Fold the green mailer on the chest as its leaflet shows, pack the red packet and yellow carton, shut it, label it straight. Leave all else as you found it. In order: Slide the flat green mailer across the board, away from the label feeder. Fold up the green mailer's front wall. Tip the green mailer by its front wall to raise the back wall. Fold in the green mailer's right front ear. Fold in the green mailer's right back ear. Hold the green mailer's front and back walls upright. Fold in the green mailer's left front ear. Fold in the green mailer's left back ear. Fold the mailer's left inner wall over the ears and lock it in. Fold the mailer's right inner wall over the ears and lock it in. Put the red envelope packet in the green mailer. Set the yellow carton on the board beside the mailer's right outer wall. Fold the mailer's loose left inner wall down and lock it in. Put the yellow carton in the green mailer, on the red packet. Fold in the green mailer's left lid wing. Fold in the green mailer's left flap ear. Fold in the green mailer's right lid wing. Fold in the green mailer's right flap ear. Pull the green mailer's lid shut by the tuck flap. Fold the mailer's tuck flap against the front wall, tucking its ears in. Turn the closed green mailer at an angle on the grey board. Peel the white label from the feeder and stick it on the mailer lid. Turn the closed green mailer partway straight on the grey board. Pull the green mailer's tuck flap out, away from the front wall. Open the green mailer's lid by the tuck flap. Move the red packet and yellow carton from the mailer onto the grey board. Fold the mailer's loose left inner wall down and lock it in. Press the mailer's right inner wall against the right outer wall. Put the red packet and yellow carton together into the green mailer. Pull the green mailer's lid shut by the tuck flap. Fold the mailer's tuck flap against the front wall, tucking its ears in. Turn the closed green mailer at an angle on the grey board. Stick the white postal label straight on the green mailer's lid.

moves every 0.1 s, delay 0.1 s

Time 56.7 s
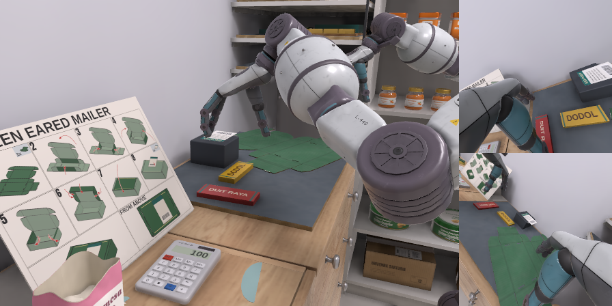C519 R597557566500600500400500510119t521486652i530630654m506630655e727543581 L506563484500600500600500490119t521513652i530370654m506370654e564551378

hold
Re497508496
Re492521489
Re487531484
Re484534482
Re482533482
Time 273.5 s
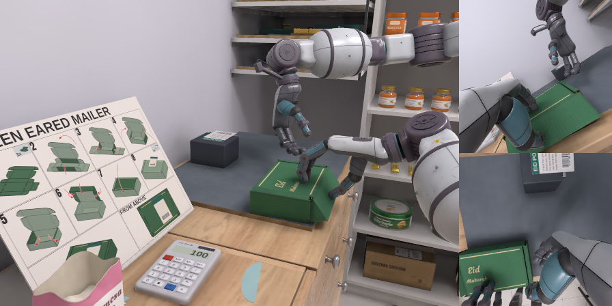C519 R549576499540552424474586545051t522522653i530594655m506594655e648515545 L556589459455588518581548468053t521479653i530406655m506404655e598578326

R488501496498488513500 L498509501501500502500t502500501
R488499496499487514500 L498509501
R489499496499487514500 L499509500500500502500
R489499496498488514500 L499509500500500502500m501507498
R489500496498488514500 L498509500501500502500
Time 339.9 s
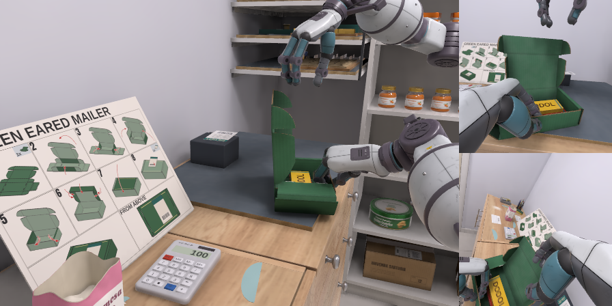C519 R550532487489599496411489455051t521522654i530594655m506594655e672514557 L562592468491579561597520489000t522453653i531435655m506436655e589568316

R520502507500513500500 L478499480500519500500e480459459
R519501507500512500500 L479499481501517500500e482460464
R512500504500508500500 L485499487501511499500e488473477
L494499494501505499500
hold
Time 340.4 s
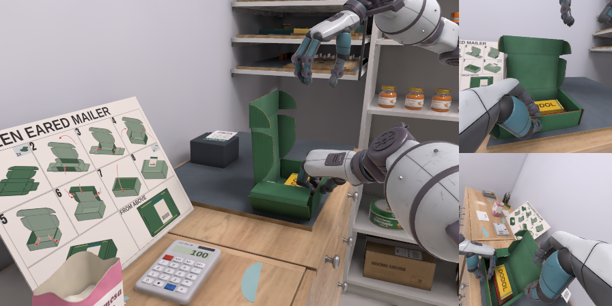C519 R557532490488599497405488471051t521522654i530594655m506594655e680514559 L556592461505579562593519468000t522453653i531435655m506436655e582553302

R499500501
hold
hold
L499499499
R500501500
L499499499
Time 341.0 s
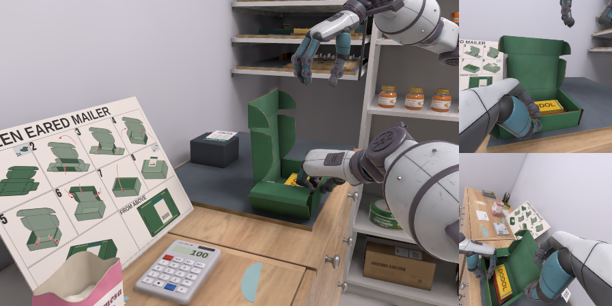C519 R557532490489599497405488471051t521522654i530594655m506594655e680514559 L555592460506578562593519467000t522453653i531435655m506436655e582553302

hold
hold
hold
L500500500500499500500t501488496i499508497m500503498
L500500500500498500500t499500500i500501500m500501500
L501500500500497500500t500501500i500499500m500499500
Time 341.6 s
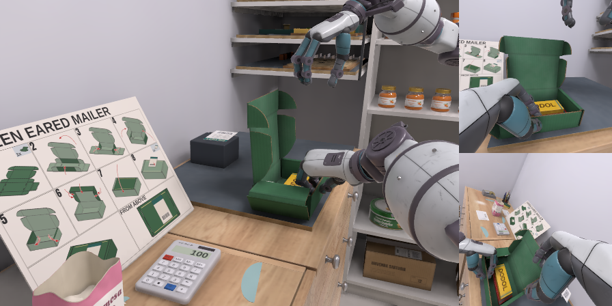C519 R557533490489599497405488471051t521522654i530594655m506594655e680514559 L555592460505579562593519469000t522454653i531434655m506435655e583553302

L501499500500496500500
L502500500500496500500t500500499i500499499m500499499
R500501499500501500500 L502499500500497501500i500499500
R501504496500508500500t500497500i500503500m500504500 L501494499497499500500t500504500i500494500m500495500
R503507492500515500500t500493500i500507500m500507500 L499488498495501500500t500509500i500489500m500489500
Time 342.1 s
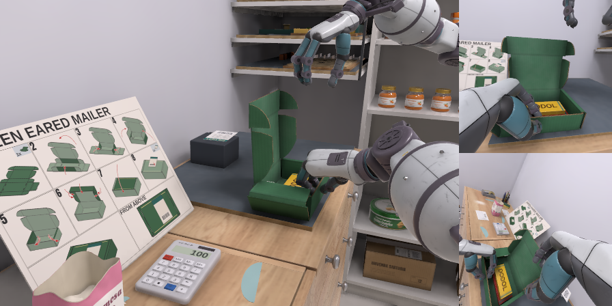C519 R557533489489599498404488474052t521522654i530595655m506594655e680515559 L556591460501579561594519473004t521456653i531432655m506432655e584555303

R504509490500518500500i500506500 L498484498493502500500t500511500i499488500m500485499
R504510489500518500500 L499486497493502499500t500508500i499491500m500490499
R503509490500519500500 L498485497493502499500t500503500m500495500e484483505
R504509490500519500500 L498485497493502499500e484482505
R503509490500519500500 L498484497493502500500t500499500e485483506
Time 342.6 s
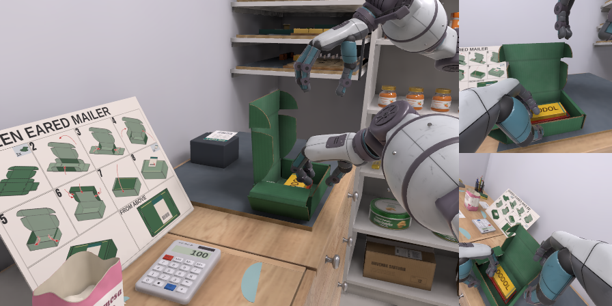C519 R559538485489599500401489507065t521515654i530600655m506600655e675520556 L555583458504586551594515468027t521466653i530419655m506418654e576548305

R503509490500518500500 L498486497492503500500t500501500i500498500m500499500
R501511491500512499500 L496488495492508501500t500505500i500494500m500495500
R500513493501506499500 L492490494491512501500t500509500i500491500m500492500
R498514494501503499500e494505496 L490492492491515501500t500511500i500489500m500489500
R498515494500503499500e495505496 L490493492491516501500
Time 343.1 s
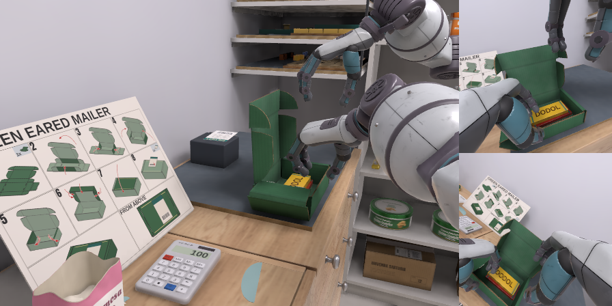C519 R560544481490599502404490525065t521515654i530600655m506600655e669524552 L552578455509592537587511453043t521474653i530410655m506410654e569537305

R498515494 L491492492492516502500
R498515494500502500500 L491492492492516502500
R498515494500502500500 L491493493492516502500
R498515494500503500500 L490492493492516501500
R498515494 L491492492491516501500e488474502
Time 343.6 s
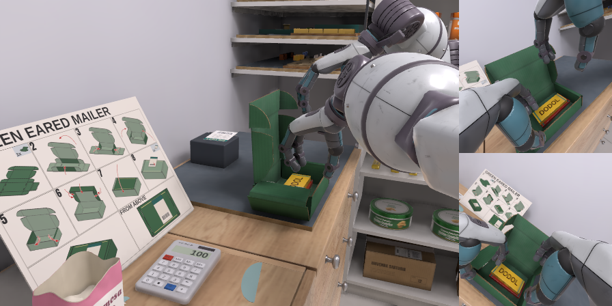C519 R559551478491600502405490530065t521515654i530600655m506601655e667528550 L548575450513597520570505429052t521478653i530406655m506406654e564524304

R498514494500502499500 L491492492492516502500e490475502
R497514495500502499500 L491496493496516504500
R495513496500502500500 L491500494500516505500
R495515496500502500500 L490503493502517506500
R494513496 L490502493503517506500
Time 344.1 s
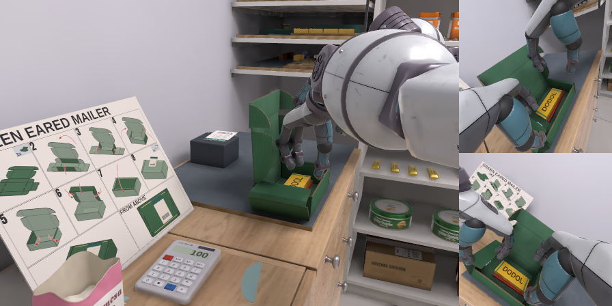C519 R557559475492600503406491533065t521515654i530601655m506601655e665533547 L544574446510599511546505412052t521478653i530406655m506406654e562516302

R494513496500501499500 L490502493504517506500
R494514496500501499500 L491504493504516505500
R494513496500502500500e495504496 L491503493503516506500
R495513496500502500500 L490503493503516506500
R494513497 L491502494503517506500
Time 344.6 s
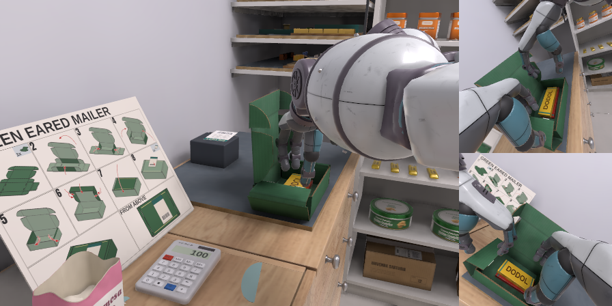C519 R554565473493600503407492536065t521515654i530601655m506601655e663535544 L538575443503599515518514403052t521478653i530406655m506406654e563514298

R494513497500501500500 L491502494504516505500t500502500i500499500m500499500
R494512498 L493506494509514504500t500505500i500495500m500495500
R494511500500501499500 L495510493514510501500t500508500i500492500m500492500e511512487
R494511501 L496514492516508500500t500508500i500492500m500492500
R494510500 L496512494517508499500
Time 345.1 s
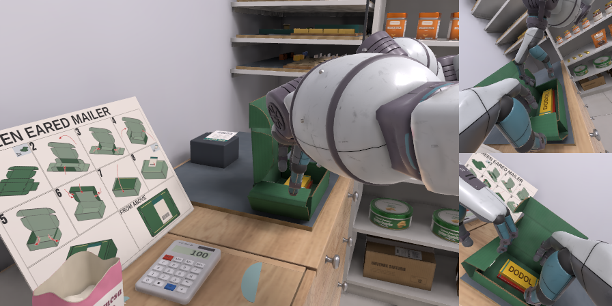C519 R551571473494600503407493537065t521515654i530601655m506601655e661538542 L535578441502595531495531405066t521485653i530399655m506398654e567518293

R494511501 L497513495517508499500m500498500
R493511501499500500500 L497514495517508499500
R493511501 L497515495517508500500
R494510501 L497514495517508500500
R496507501500500499500 L498509497511505499500
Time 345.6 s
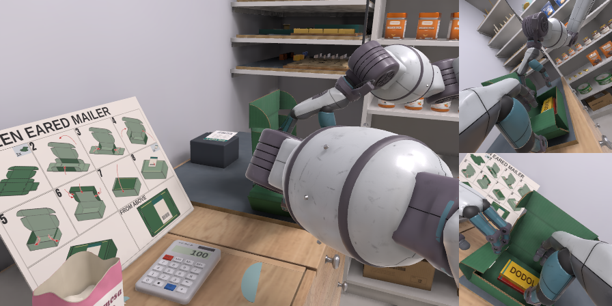C519 R548577473494600502407494537065t521515654i530601655m506601655e661541540 L534584439508582557483558420070t521487653i530397655m506397654e577538292

hold
L500500501
hold
L501501500
hold
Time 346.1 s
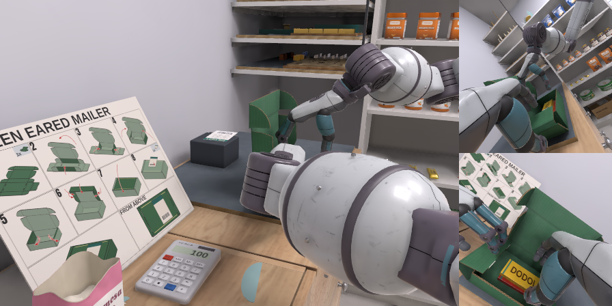C519 R547578473495600502407495537065t521515654i530601655m506601655e660541540 L534585439510579560482561423070t521487653i530397655m506397654e579541293

hold
R500499500
hold
hold
hold
R495514501e500502498
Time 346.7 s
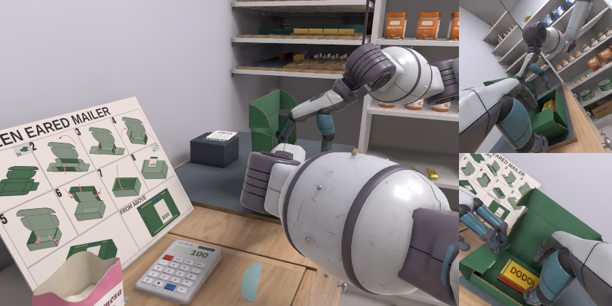C519 R547577473495600502407495537065t521515654i530600655m506601655e660541540 L534585439510579560482561423070t521487653i530397655m506397654e579541293

R492528503500501500500e501508495
R493539503e504513493
R496539501e506515494
R499530500e506511495
R500520500e505508497
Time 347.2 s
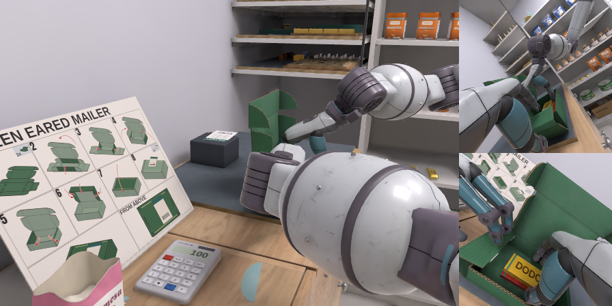C519 R545593474495600502408495538064t521516654i530601655m506600655e662546537 L534585439510579560482561423070t521487653i530397655m506397654e579541293

R501515500e504506498
R501515499e503506498
R500510500t500497500
Rm500501499
Rt501496499
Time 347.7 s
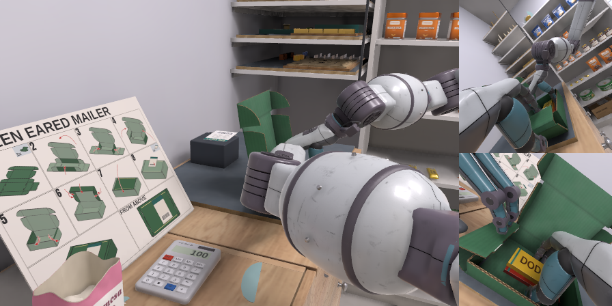C519 R545598474495600502408494538063t521517654i530601655m506600655e663548536 L534585439510579560482561423070t521487653i530397655m506397654e579541293

R501502500500500500500t500502500i500498500m500498500
Rt500506500i500495500m500495500
Rt500509500i500492500m500491500
R500500500t500511500i500490500m500501500
Rt500501500i500499500m501500500
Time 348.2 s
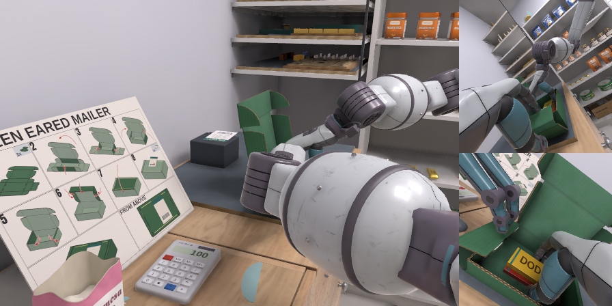C519 R545598474495600502408495538054t521521654i530595655m506595655e663548536 L534585439510579560482561423070t521487653i530397655m506397654e579541293

Rt501508499i500496499m500498499
Rt501514497i500491498m500494499
Rt501517497i500489498
Rt501518497i500487498m500493499
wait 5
R499495497
R498489495
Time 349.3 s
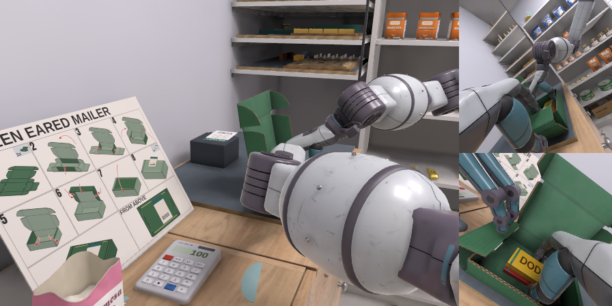C519 R545598474495600502408494538050t521523653i530593654m506594654e663548536 L534585439510579560482561423070t521487653i530397655m506397654e579541293

R497480492t502518497m500493499
R497474492500501500500t502517497i499490499m500493499
R499466492500502500500e487489501
R503465495500503500500i499489498e489487503
R507470497m501493498
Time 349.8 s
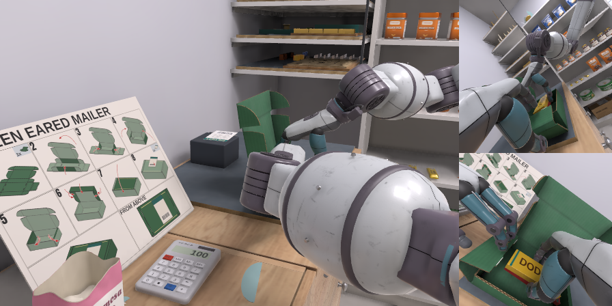C519 R544584470494600502409494540046t521526653i530591655m505592655e658544536 L533585439510579560482561423070t521487653i530397655m506397654e579541293

R512478498
R514483499
R513483500
R508489500
hold
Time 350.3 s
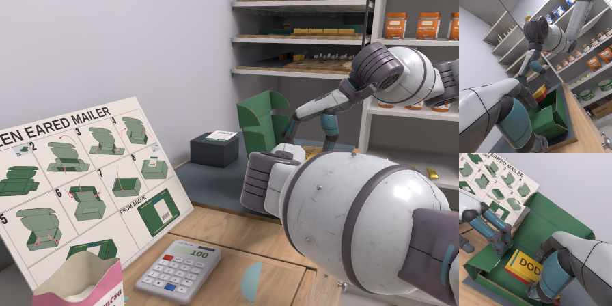C519 R550575470494600502409494541046t521525653i530591654m506592655e659542539 L534585439510579560482561423070t521487653i530397655m506397654e579541293

hold
hold
R505501507
R511503515
R515504521
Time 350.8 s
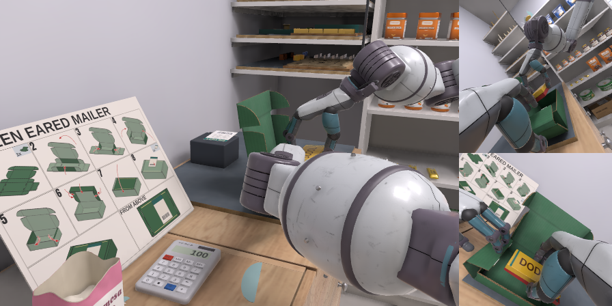C519 R552576472495600502409494541046t521525653i530591654m506592655e662541540 L533585439510579560482561423070t521487653i530397655m506397654e579541293

R516504523e524493515
R518504532e531489520
R520502543e540485524
R522502550e546483524
R523500552e546481523
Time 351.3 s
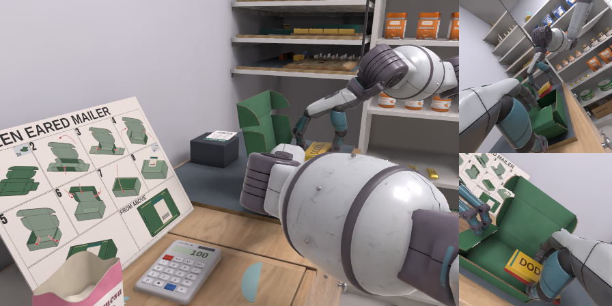C519 R561578490494600502409494541046t521525653i530591654m506592655e679536550 L533585439510579560482561423070t521487653i530397655m506397654e579541293

R523500551e546480520
R522503549e544481517
R514503540e534483512
R509509531
R505512525
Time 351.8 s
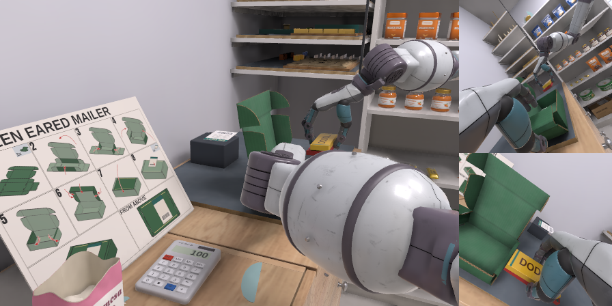C519 R570580512494600502409494541046t521525653i530591654m506592655e698527558 L534585439510579560482561423070t521487653i530397655m506397654e579541293

R504512524
R503514521
R501517516500500500500
R500519514
R499519513
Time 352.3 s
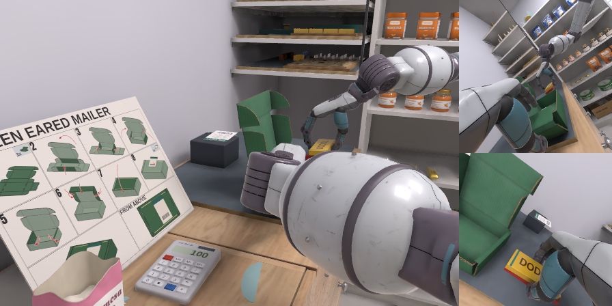C519 R571588522495600502409494541046t521525653i530591654m506592655e704527558 L534585439510579560482561423070t521487653i530397655m506397654e579541293

R499517509
R499516503
R499514500
R499513500
R499508500
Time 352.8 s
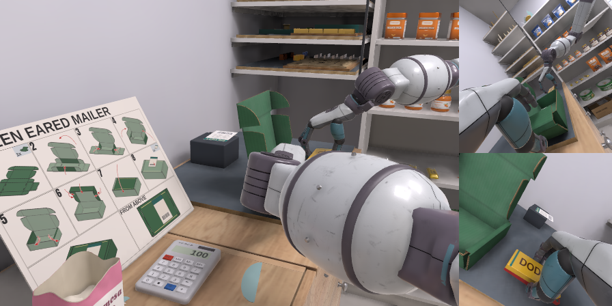C519 R570596525495600502409494541046t521525653i530591654m506592655e704530557 L534585439510579560482561423070t521487653i530397655m506397654e579541293

hold
hold
hold
R501501500e499497502
R500504500t501513498i500493499m500494498
Rt500504500i500498500m500498500
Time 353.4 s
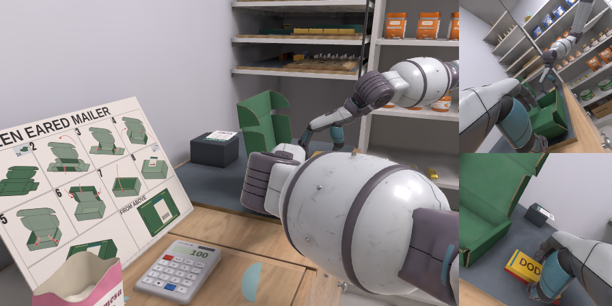C519 R570598525495600502409494541046t521525653i530590654m506592654e704530557 L534585439510579560482561423070t521487653i530397655m506397654e579541293

Rt500500499i500501500m500501500
Rt500500499
Rt500500499i500501500m500502500
Rt501500500i500502500m500502500
Rt500498500i500504500m500504500
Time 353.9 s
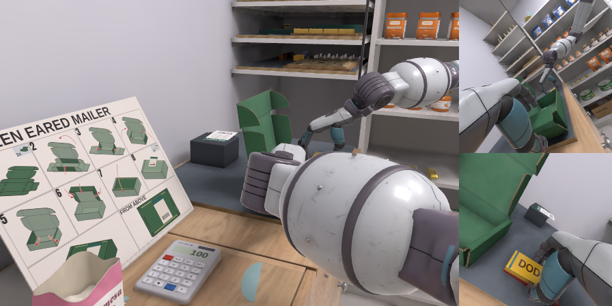C519 R570598525494600502409494541049t521523653i530592654m506594654e704530557 L534585439510579560482561423070t521487653i530397655m506397654e579541293

Rt500493501i500508500m500507500
Rt500489501i500512500m500508500
Rt501492500i500508500m500505500
Rt501497500i500503500
Ri500499500
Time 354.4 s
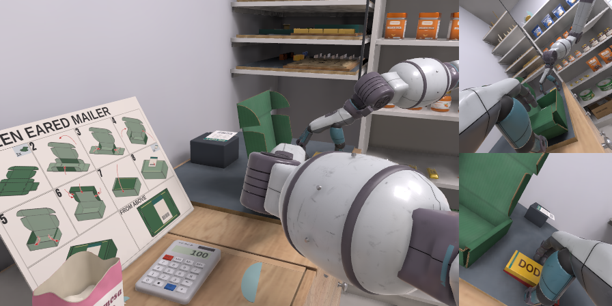C519 R570598525495600502409494541068t522514653i530603654m506602654e704530557 L534585439510579560482561423070t521487653i530397655m506397654e579541293

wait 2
R500496500t500502500i500498500m500498500
R500476500i500499500m500499500
R500458499500499500500t500507500i500496500m500498500
R499462495501492500500t500502500i500497500m500498500
R498482490502484500500t500504500i500494500m500494500
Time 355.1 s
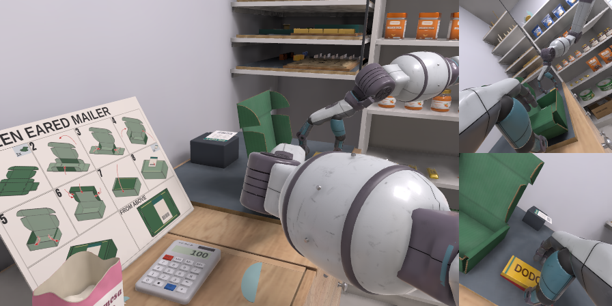C519 R570587524494600502408494540062t522518653i530600654m506600654e704526559 L533585439510579560482561423070t521487653i530397655m506397654e579541293

R497494487502480500500t500506500i500492500m500491500
R496495487501480500500t500509500i500490500m500489500e500488504
R496494488501480500500t499511500i500489500m500489500
R496494488501480501500t499510500i500494500m500495500
R497495487501479501500t500503500i500495500m500495500
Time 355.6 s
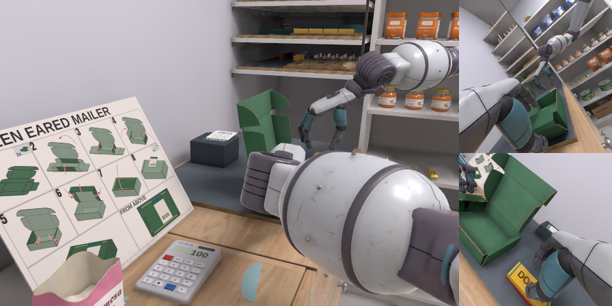C519 R568583518493600504400493506038t521528654i530587655m506586654e704521561 L533585439510579560482561423070t521487653i530397655m506397654e579541293

R496495488502479500500t500504500i500496500m500496500
R496494488502480500500t500503499i500497500m500498500
R496495487501480500500t501511498i500494499m500497499
R496494488501480501500t500501500i501500500m500499500
R496495488501480501500t500503499i500497499m500498499
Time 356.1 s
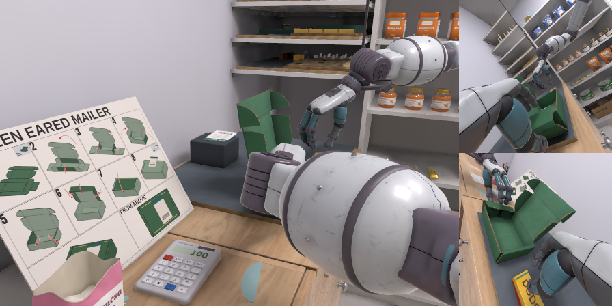C519 R566580512490599504405492470023t522537652i530580654m506582654e701517562 L534585439510579560482561423070t521487653i530397655m506397654e579541293

R495498486501480500500t499497501i500501501m500500501
R493501485501480500500t500502500i500499500m500499500
R491504484502480500500t501507498i500496499m500498499e480499498
R491504484502480500500t500499500i500501500m500499500
R492504484502480500500i500502501
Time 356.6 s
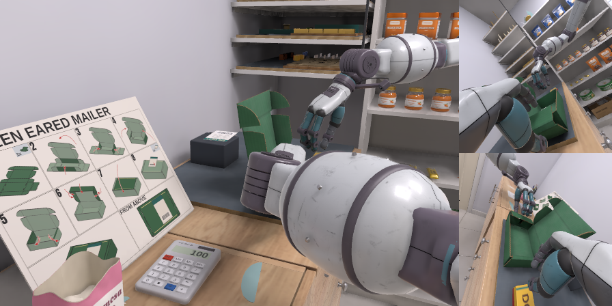C519 R563580504488599504421492439019t522540652i530578654m506580654e692517561 L534585439510579560482561423070t521487653i530397655m506397654e579541293

R493504485502480500500m500501501
R493504485502480500500
R491503485501481500500
R491504484501481500500
R492504485502482500500
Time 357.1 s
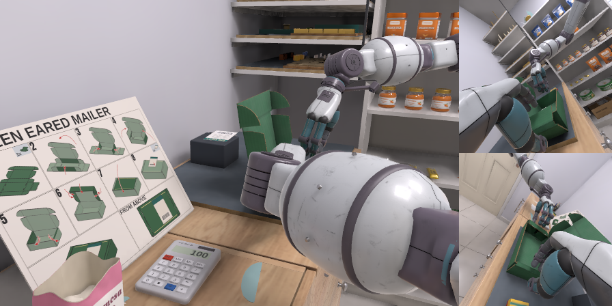C519 R559582496486599502447494415025t521535653i530581655m506581654e681520558 L534585439510579560482561423070t521487653i530397655m506397654e579541293

R495502491502488500500
R498500496501495500500
R501499500500499500500
R501500500
hold
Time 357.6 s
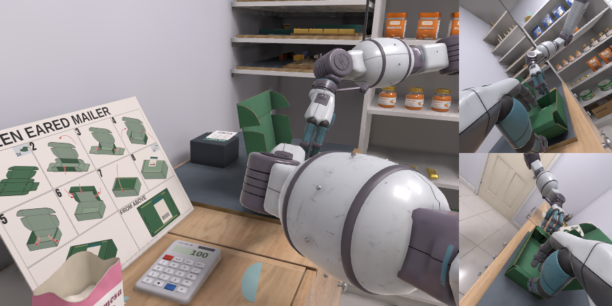C519 R557583493485599502460495408025t521535653i530581655m506581655e677521556 L534585439510579560482561423070t521487653i530397655m506397654e579541293

hold
hold
R500511499501500499500i500498499
R500523499502500499500t500505499i500495498m500498499e497504498 L501500500
R501530499503500499500t500501500i500498500m500499500 L502500499
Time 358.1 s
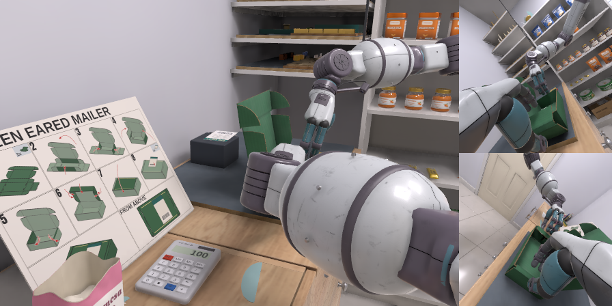C519 R557585493486599502460496408025t521535653i530580654m506581655e676523555 L534585439510579560482561423070t521487653i530397655m506397654e579541293

R500527501503501499500t500503500i500499500 L502501499501500500500t500497500i500502500m500502500
R500517500t501509498i500495499m500497499 L501503502503500500500t500494500i500505500m500505500
R500507500501500500500t502517495i500489497m500494498 L502509505505500499500
Rt500498500i500502500m500500501 L502511507506500499500t500495500i500505500m500505500e507516508
Rt499493502i500505501m500502501 L502510507505500499500t500496500i500505500m500505500e505514508
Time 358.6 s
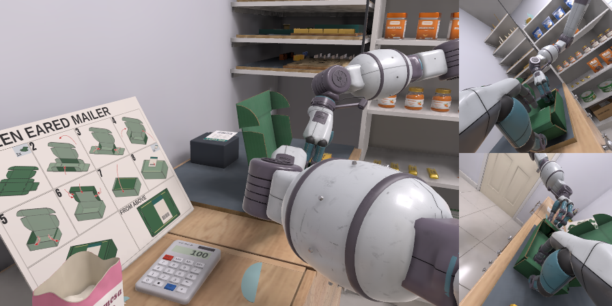C519 R557595493487599506460500409010t522545651i530574653m506576653e676525554 L535587440511576564483564426061t521482653i530401655m506401654e581546295

Rt499491503i500505502 L503506508498501501500i500505500m500505500e495499506
Rt500496501i500502501 L504502509490502503500t500496500e484482504
L503496509486502505500t500495500i500503500e477470504
Rt500501500i500499500 L503498508485502505500t500494500i500504500e477469506
L503499508485502505500t501493499i500505499m500503499e478471508
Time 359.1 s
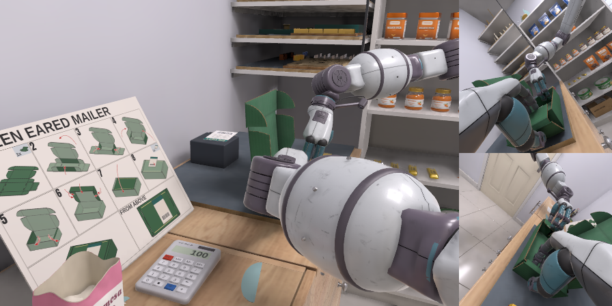C519 R557594493487599506460500409022t521536653i530579655m506579654e676525554 L536589444509583555478555420050t521477653i530407655m506406654e574538298

L503498509486502506500e478472511
L503498509486502506500t500495500i500504500m500503500
L503499509486503506500i500503500m500502500
L502499509487503507500t500496500i500503500m500502500
L503501508487503507500t500495499i500504499m500503500
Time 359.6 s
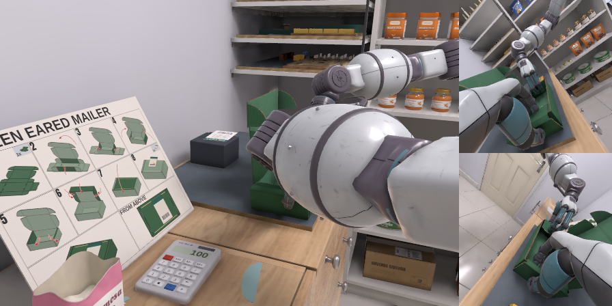C519 R557595493487599506460500408022t521537654i530579655m506579654e676525554 L537589447501595532470531410041t522472653i530412654m506410654e564526305

L503501508487503507500t500497499i500503500
Rt500501499 L502501507487503506500t500498500i500501500
Rt500502499 L501501505492502504500t499500500
L500500502497501502500
hold
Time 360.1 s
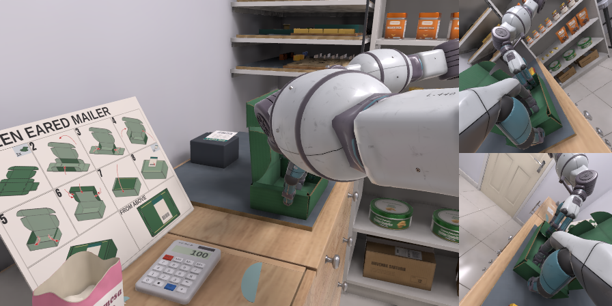C519 R557595493487599506460500408021t521537653i530579655m506579654e676525554 L537590450493599515464511407038t522471653i530414654m506413654e559520312

hold
Lt501500500
L500501501498501501500t501497500i500502500m500501500
L499502503494503503500t501491499i500505500m500503500e493491511
Rt500502500 L497503504491504505500t501486497i500508498m500505499
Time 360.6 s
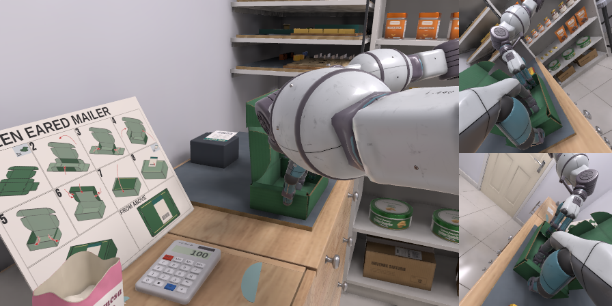C519 R557595493487599506460500408021t521537653i530579655m506579654e676525554 L537590450492599513463509408037t522472653i530415654m506413654e558519313

R500500500 L496503505490504506500
L498505504491504505500t500487497i500508498m500503499
L499505501494502503500t500489497m500502499
L499506498496500502500t500487497i500509498m500504499
L499507498t501487497i500509498m500505499
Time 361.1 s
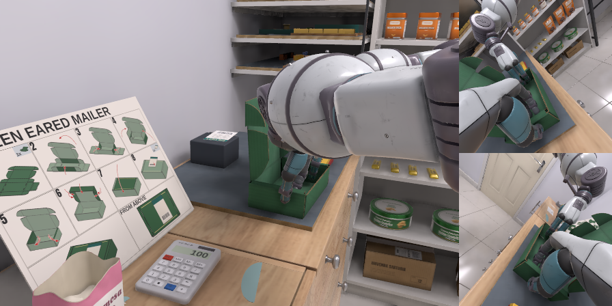C519 R557595493487599506460500409022t521536653i530579655m506579654e676525554 L536592450485599500458494410020t522461651i530422653m506419653e555516320

Rt501504499 L499506498498500501500i500509498
L500505499t501488497i500509498m500504500
L500504500t501487497i499508498m500504500
L500504499499500500500t501487497i499508498m500504500
L500505499t502485496i499509497m500504499
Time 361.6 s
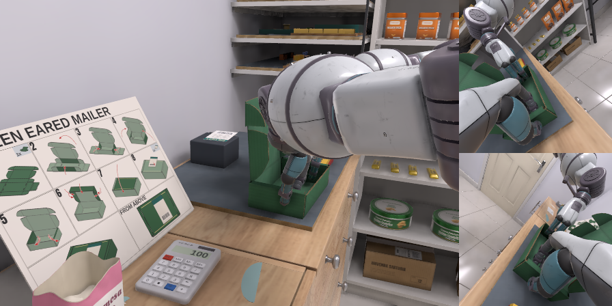C519 R557595493487599506460500408021t521537653i530579655m506579654e676525554 L535593449483599498458491410009t522455650i530428652m506425652e555516321

L500506499i500511497m500505499
Rt501504500 L500506499499500500500t502485496
L499507498t502486496
Lt502488497i500509497
Rt501504499 L499508498499500500500t501491497i500506498m500503499
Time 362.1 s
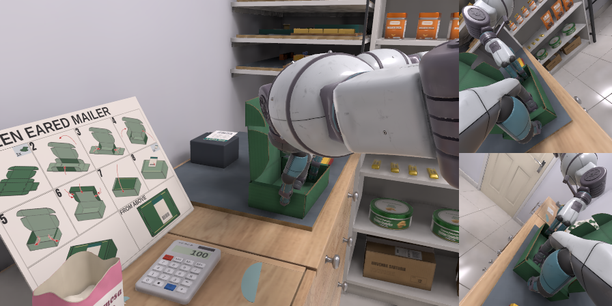C519 R558595493486599506460500409021t521537654i530579655m506579654e676525554 L535593449483598497458490410008t521455651i530428653m506426653e554515321

L499509498t502488496i500509497m500504498
L499509498499500500500
L499509498499500500500t502485495i500511496m501505498
L499509497498500500500t502483495i500512496m501506498
Rt501503499 L499510497
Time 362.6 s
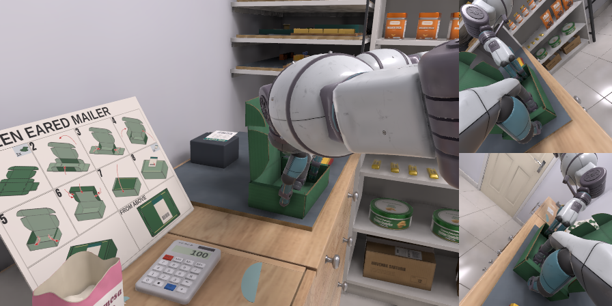C519 R558595493486599506460500408021t521538653i530579655m506579654e676525554 L535594449482598496458489410008t521455651i530428653m506426652e554515321

hold
Lt503482494i499511496m500505499
Lt503483494i499510497m500504499
Lt502484495i499509497
Lt502486495m500503499
